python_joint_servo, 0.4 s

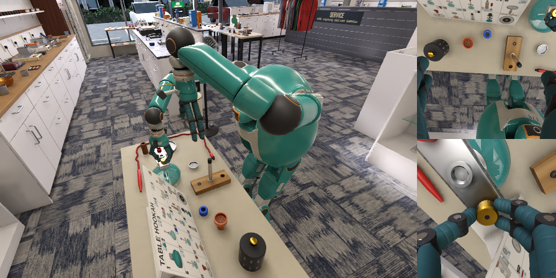R joints 103 36 -90 74 98 -76 -90, 549 -58 196, 1 0 -100, -85 53 -1, 18, tips 0 -19 145, 12 16 146, -12 16 146. L joints 113 59 -57 88 -71 116 -29, 463 171 493, -1 0 -100, 0 -100 0, 126, tips 0 75 145, 12 -74 147, -12 -74 147. Torso joints 462. Base. Camera 614 698 818, -30 -76 -58, -92 40 -4
right.servo_j([1.804, 0.636, -1.563, 1.296, 1.717, -1.324, -1.570])
right.gripper.move(0.018)
right.move_thumb(0.000, -0.019, 0.145)
right.move_index(0.012, 0.016, 0.146)
right.move_middle(-0.012, 0.016, 0.146)
left.servo_j([1.973, 1.028, -0.992, 1.528, -1.244, 2.020, -0.507])
left.gripper.move(0.126)
left.move_thumb(0.000, 0.075, 0.145)
left.move_index(0.012, -0.074, 0.147)
left.move_middle(-0.012, -0.074, 0.147)
torso.move(0.462)
base.move(0.000, 0.000, 0.000)

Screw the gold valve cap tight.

right.servo_j([1.837, 0.639, -1.629, 1.303, 1.767, -1.284, -0.638])
right.gripper.move(0.002)
right.move_thumb(0.000, 0.001, 0.136)
right.move_index(0.012, 0.000, 0.140)
right.move_middle(-0.012, 0.002, 0.141)
left.servo_j([1.969, 1.027, -0.994, 1.530, -1.244, 2.017, -0.507])
torso.move(0.463)
